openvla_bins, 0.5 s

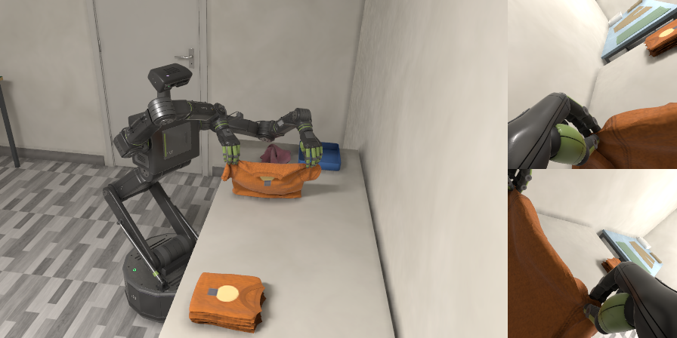R -82 -35 1803, 7 96 27, 48 21 -85, 0, tips 16 45 122, 16 59 126, 4 55 125, -12 52 122, -27 53 109. L 225 -20 1800, 4 98 18, -24 -17 96, 0, tips 13 -46 121, 21 -58 125, 4 -56 125, -13 -51 122, -27 -53 109. Base. Camera 1827, 4 -88 -47

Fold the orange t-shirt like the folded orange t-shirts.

127 127 129 128 128 128 0 128 128 128 128 128 128 128 128 128 128 128 128 128 128 128 127 126 129 128 128 128 1 128 128 128 128 128 128 128 128 128 128 128 128 128 128 128 156 93 128
